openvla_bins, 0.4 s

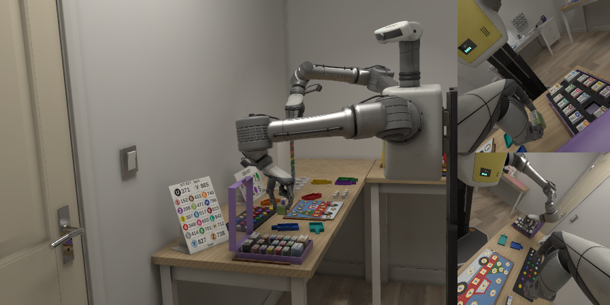R 290 -103 2211, 5 99 15, -44 16 -89, 29, tips 13 19 134, 16 82 136, 7 47 80, -11 43 71. L 185 186 1827, 5 98 17, -90 -2 43, 18, tips 15 -27 134, 16 -73 135, 7 -48 67, -11 -47 60. Base. Camera 609, -6 -99 -16

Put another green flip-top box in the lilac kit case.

128 128 128 128 128 128 71 128 128 128 128 128 128 128 128 128 128 128 128 134 123 98 127 36 109 5 128 127 128 128 128 128 128 128 128 128 128 128 128 128 128
